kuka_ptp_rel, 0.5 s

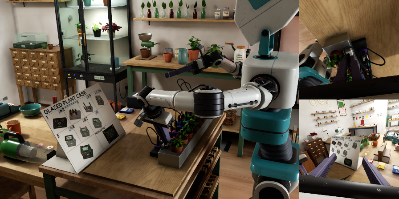R joints 59 49 -50 132 40 -52 61, 522 -47 306, 74 62 -25, 54 -78 -32, 90. L joints 116 69 -124 102 -54 71 101, 411 271 116, -9 -47 -88, 98 -20 1, 12. Torso joints 404. Base. Camera -56 1386 721, 41 -85 -33, -90 -43 -3

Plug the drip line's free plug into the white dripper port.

R: PTP_REL {A1 -0.10, A2 0.26, A3 0.14, A4 0.33, A5 -0.01, A6 0.01, A7 0.13}
L: PTP_REL {A1 1.12, A2 0.21, A3 0.66, A4 0.35, A5 0.19, A6 1.28, A7 0.93}
L: GRIP(0.0)
